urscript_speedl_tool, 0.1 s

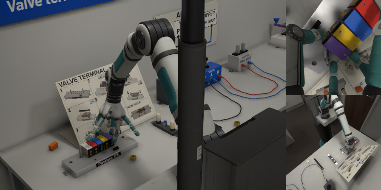R -164 872 1374, -16 97 -17, -50 7 86, 65, tips 0 -40 146, 108 -35 134, 24 34 147, -23 32 146, -109 -35 133. Base. Camera 935, -2 45 89, 100 3 0

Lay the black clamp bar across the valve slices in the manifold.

speedl(in_tool([0.000, -0.010, -0.097, 0.03, -0.01, -0.08]), a=5)
rq_move(150)
set_thumb([0.000, 0.000, 0.000])
set_index([0.011, -0.005, -0.011])
set_middle([0.000, 0.000, 0.000])
set_ring([0.000, 0.000, 0.000])
set_little([0.000, 0.000, 0.000])
set_base([0.000, 0.000, 0.00])
